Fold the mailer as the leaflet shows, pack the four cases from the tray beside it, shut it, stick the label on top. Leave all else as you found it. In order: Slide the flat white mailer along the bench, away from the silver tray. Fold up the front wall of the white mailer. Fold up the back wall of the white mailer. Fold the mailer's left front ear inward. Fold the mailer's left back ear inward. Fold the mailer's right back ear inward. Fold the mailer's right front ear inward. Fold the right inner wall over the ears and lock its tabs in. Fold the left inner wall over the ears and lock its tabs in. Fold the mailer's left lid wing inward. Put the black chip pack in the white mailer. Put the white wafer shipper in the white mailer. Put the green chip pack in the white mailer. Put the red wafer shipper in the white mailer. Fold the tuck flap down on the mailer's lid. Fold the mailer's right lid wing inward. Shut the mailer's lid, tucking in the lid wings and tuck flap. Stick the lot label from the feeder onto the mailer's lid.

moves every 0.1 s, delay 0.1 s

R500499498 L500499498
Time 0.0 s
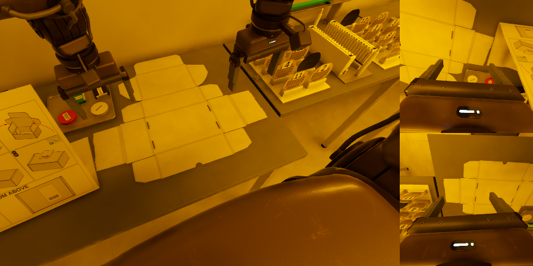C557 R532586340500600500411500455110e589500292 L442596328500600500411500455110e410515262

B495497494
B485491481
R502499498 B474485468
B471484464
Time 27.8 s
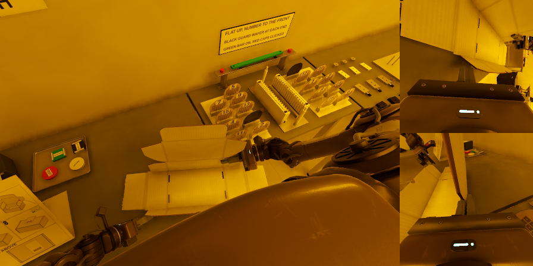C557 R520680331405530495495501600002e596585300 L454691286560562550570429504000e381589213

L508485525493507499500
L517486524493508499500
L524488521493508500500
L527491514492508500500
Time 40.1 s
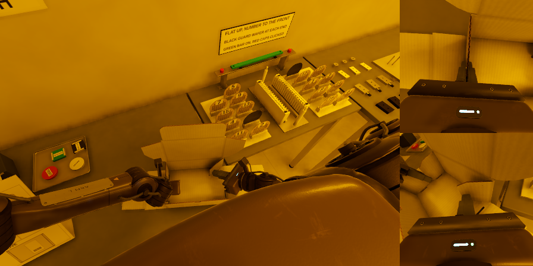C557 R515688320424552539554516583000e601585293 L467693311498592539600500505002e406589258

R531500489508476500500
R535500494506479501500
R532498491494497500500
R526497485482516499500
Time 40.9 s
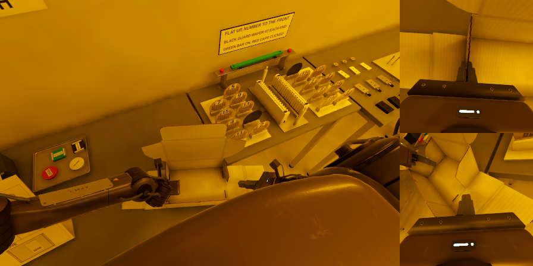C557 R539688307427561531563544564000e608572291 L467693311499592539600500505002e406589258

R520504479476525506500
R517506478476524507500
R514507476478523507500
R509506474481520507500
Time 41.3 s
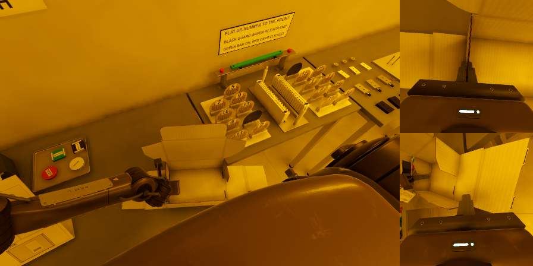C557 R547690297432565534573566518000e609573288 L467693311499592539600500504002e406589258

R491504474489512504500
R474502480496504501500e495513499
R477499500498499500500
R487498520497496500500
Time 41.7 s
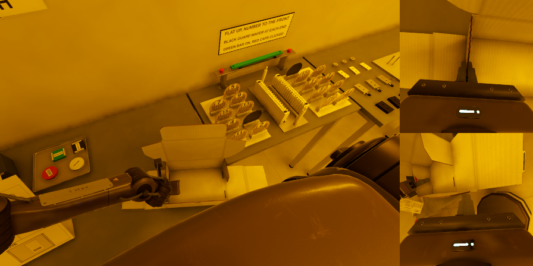C557 R540692291433566534571571503000e608577288 L467693311499592540600500504002e406589258

R491499528495494500500
R487498528494494500500
R481498524494494499500
R475498520495494499500
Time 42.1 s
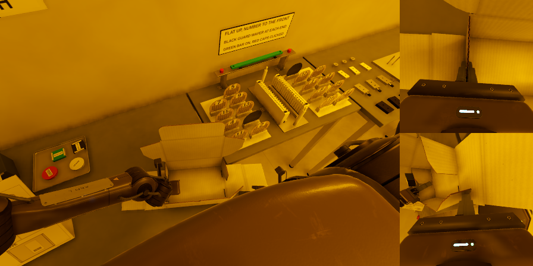C557 R535691303431569522571571503000e608572291 L467693311498592539600500505002e406589258

R472498513495494500500
R471499506494494500500
R471499499494495499500
R472499493495495499500
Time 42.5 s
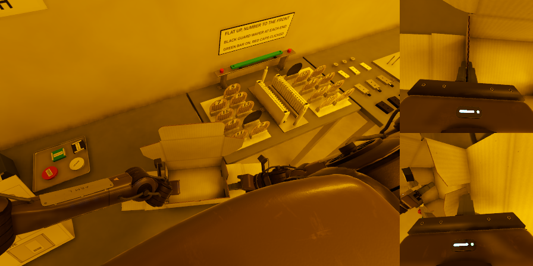C557 R523691306430570509571570503000e605574294 L467693311498592539600500505002e406589258

R474500486495494500500 L500504499504501500500
R476501480495494500500
R482500480496496500500
R490500483497498500500 L499504499
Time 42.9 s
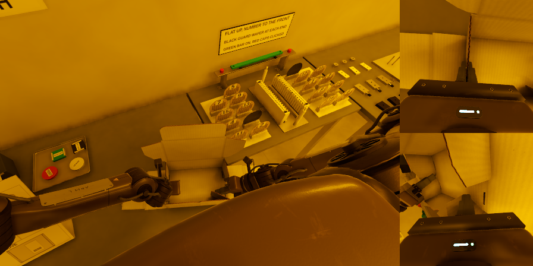C557 R513691300429571499571571503000e603578296 L467693310499592539600500504002e406589258

R496500489
hold
hold
hold
R504499508501501500500
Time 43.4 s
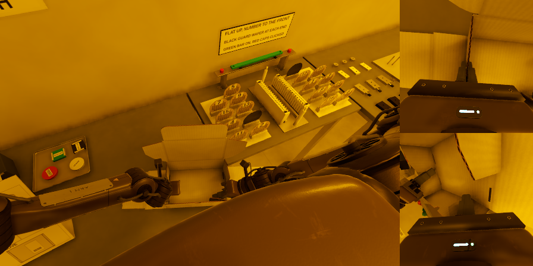C557 R512691297429571498571571503000e603579295 L467693310499592540600500504002e406589258

R510499517503502500500
R519499520505504500500
R526499518506506500500
R529499512507507500500
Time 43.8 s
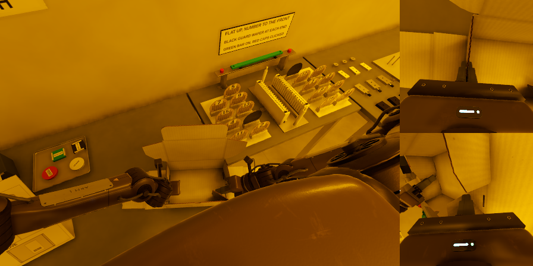C557 R518691304429571505571570503000e605575294 L467693310499592539600500504002e406589258

R532498505507507501500
R543494501505504500500
R554491500502502499500
R559492505501501497500
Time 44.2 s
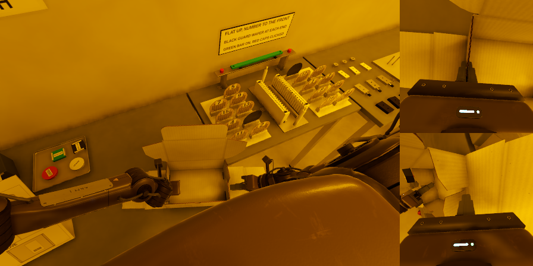C557 R536690307430570516571570503000e609567292 L467693311499592540600500504002e406589258

R559495511500500496500
R559497514499499496500
R556500513499499496500
R544508508500499497500
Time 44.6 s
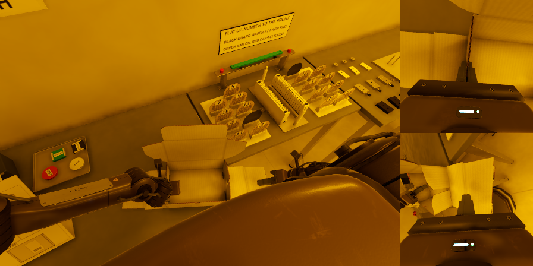C557 R562688311435574515575566503000e611559291 L467693310499592539600500504002e405589258

R530515503500500498500
R514512500
R504504499
hold
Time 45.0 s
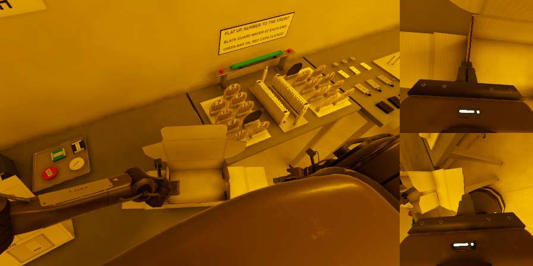C557 R573692312436575515577564503000e610563291 L467693310499592540600500504002e405589258

hold
hold
R499499500
R499499499 L499498500
R500500497500501500500 L499487500
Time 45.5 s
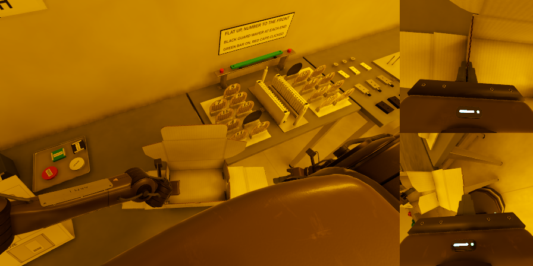C557 R573692312436576515577564503000e610563291 L467693310499591540600500504002e405589257

R501500495 L499476499
L499472498
R500499498501500500500 L499478498
L500489500
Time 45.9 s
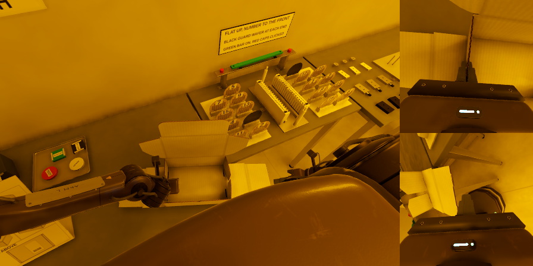C557 R574692312436576516577564503000e610563291 L467683310498591542600500504002e401585257

R491500498
R475499498
R469489498501501499500
R475473498502502497500
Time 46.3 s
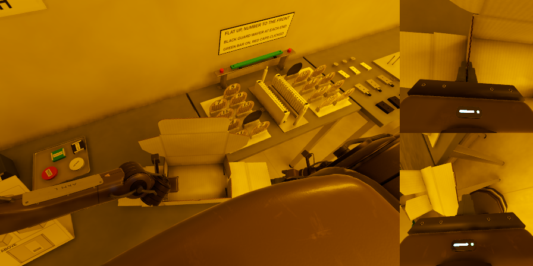C557 R566691311437576517577563502000e610561291 L466683310498591542600501504002e401585256

R479462497503502495526 L501502498
R478460497504502492500 L505506498
R477464498504502488540 L504513498
R473467498503501486540e501469493 L503518499
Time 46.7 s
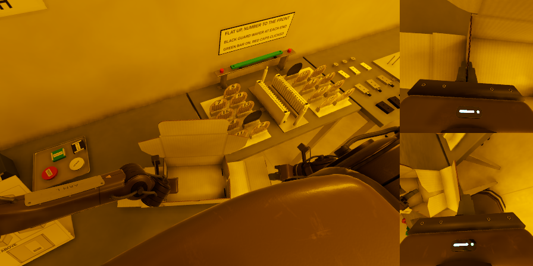C557 R557675311449583522585552503000e611544291 L466686310498591542600501504002e402586257

R469473497501501484540 L501518499
R465480497501500484540 L500515499
R462487496501500485540 L501509499
R460492496500500485500 L501503499
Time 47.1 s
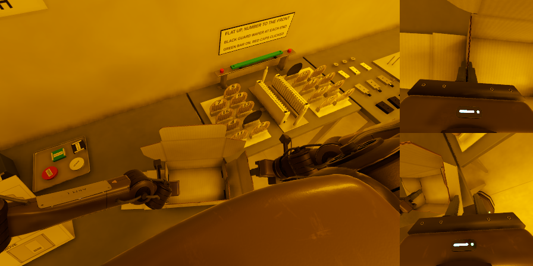C557 R542666310470592524595531503049e612542290 L467693310498591541600500504002e405589257

R462499497500500485500
R464506498501500486500
R467512499501500487500
R471522499501500488500
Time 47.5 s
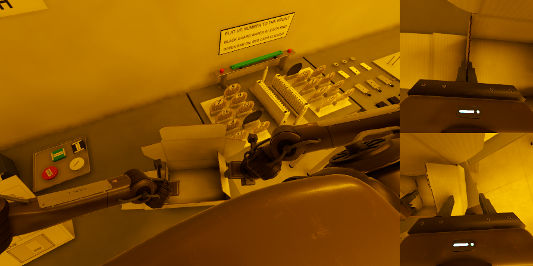C557 R527668310490597524599510503060e605568298 L467693310499591541600500504002e405589257

R476532499501501490500
R486539498500501494500
R495544498500500498493
R503546498
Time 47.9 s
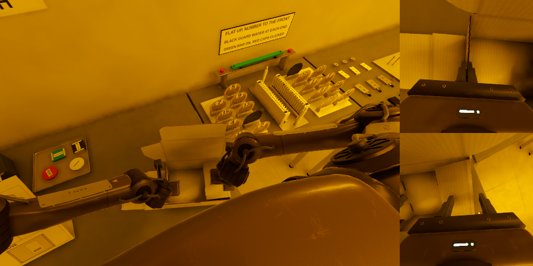C557 R521683310499597525600500503060e595587300 L467693310498591540600500504002e406589257

R506540498
R504523499
R503507499500500500483
R504500499
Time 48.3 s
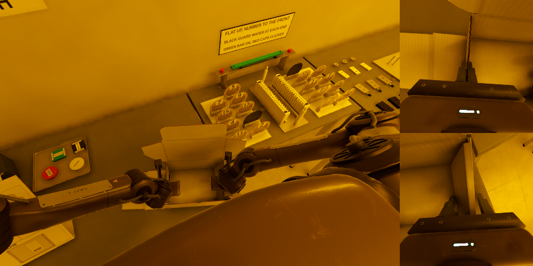C557 R522694310499597524600500503039e593589299 L467693310499591541600500504002e406589257

R507499499500500500481
R509499500
R510500500
hold
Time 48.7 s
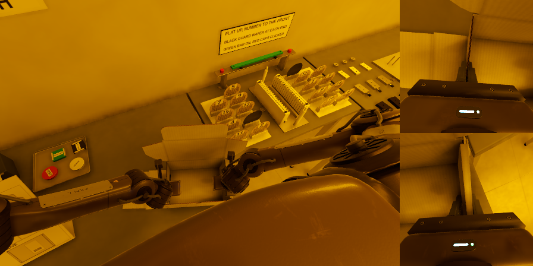C557 R524694310497597524600502503022e595587299 L468693310499591541600499505002e406589257

hold
R504500499501500498490
R504500499501500498490
R501501499500500499493
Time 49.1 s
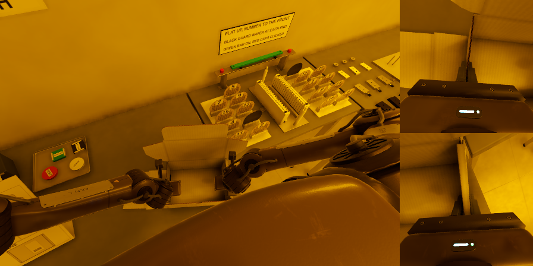C557 R525694310498597525600501503014e595586299 L468693310498591541600499505002e406589257

hold
R500500499500501499497
hold
hold
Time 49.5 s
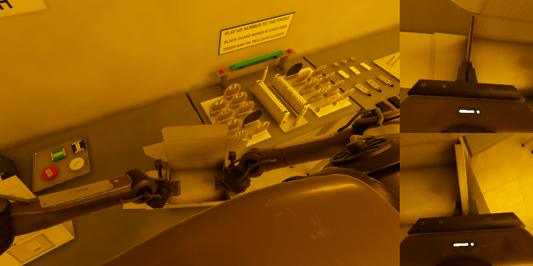C557 R525694310499597524600500503009e595587299 L467693310498591541600500505002e406589257

hold
R500504500
R500507500
R500511501
R500514501
R500516501501501500504
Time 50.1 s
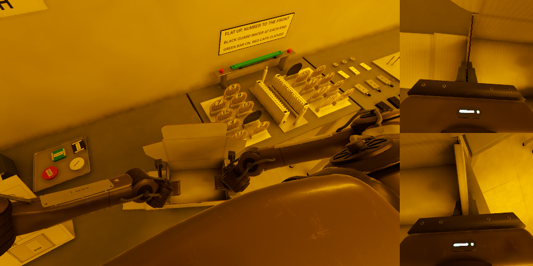C557 R525695311499597524600500504009e595588300 L467693311498592540600500505002e406590258

R500517501501501500510
R500516501501501500508
hold
hold
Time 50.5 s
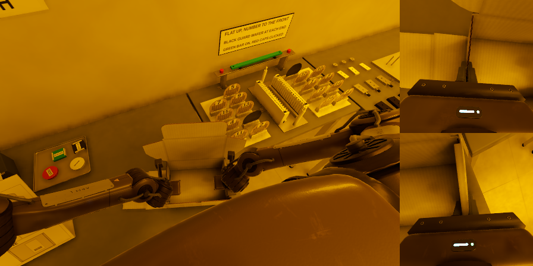C557 R525696311499597523600500504019e594588300 L467693311498591540600500505002e406589258

hold
hold
hold
hold
R501511503
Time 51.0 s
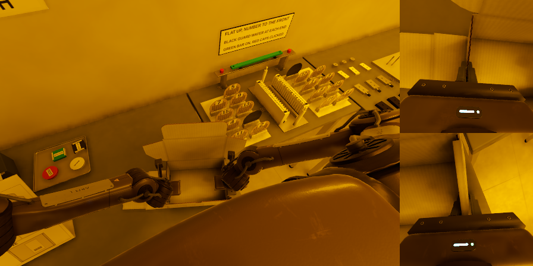C557 R525696311499598521600501504018e594588300 L467693311498592540600500505002e406590258

R501503503
R501496502505501500512
R499491501
R499489499503500500500
hold
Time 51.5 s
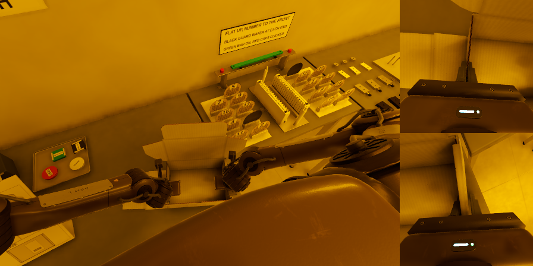C557 R525693310499597523600500503026e596586299 L467693310499591541600500504002e405589257

R499497499
hold
hold
hold
hold
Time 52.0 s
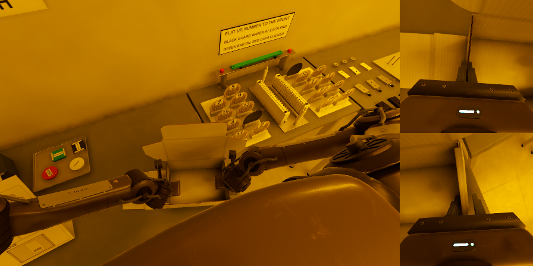C557 R525692310499597525600500503030e596586299 L467693310499591541600500504002e405589257

hold
hold
R499500498
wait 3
B499497505
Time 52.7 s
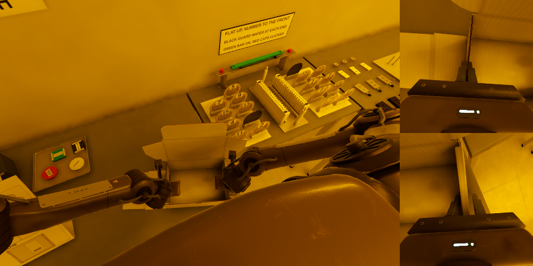C557 R525692310499597525600500503030e596586299 L467693310499591541600500504002e405589257

B495487519
B489475537
B486465550
B485462554
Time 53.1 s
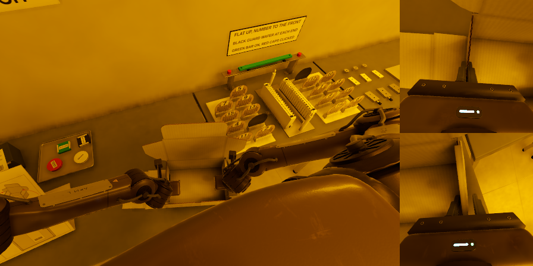C557 R526692310500597525600500503030e598586299 L468693310499591541600500504002e407589257

B486465549
B489475537
B495488519
hold
